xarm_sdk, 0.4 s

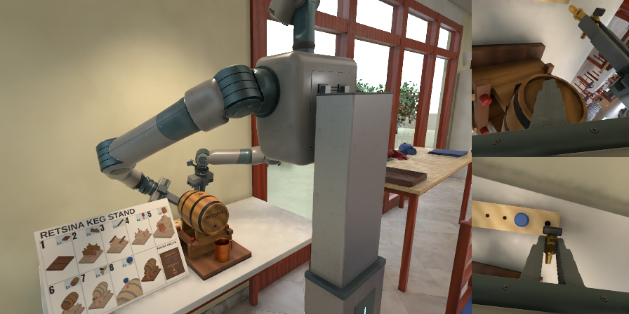R 674 36 118, 24 2 -97, 10 -99 0, 20. L 576 149 162, -34 -75 -57, 47 -66 58, 0. Base. Camera -463 671 636, 77 -60 -21, -62 -78 -3
right.set_servo_cartesian([673.9, 36.2, 117.6, 179.9, -14.1, 6.0])
right.set_gripper_position(133)
left.set_servo_cartesian([575.7, 149.5, 161.8, 134.7, 35.3, 5.4])
left.set_gripper_position(0)
base.move(0.0, 0.0, 0.0)

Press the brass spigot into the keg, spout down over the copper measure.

right.set_servo_cartesian([568.1, 2.4, 122.8, 181.0, -25.7, 3.2])
right.set_gripper_position(0)
left.set_servo_cartesian([575.8, 149.5, 161.7, 134.7, 35.3, 5.4])
left.set_gripper_position(2)
base.move(-0.1, -0.1, 0.0)
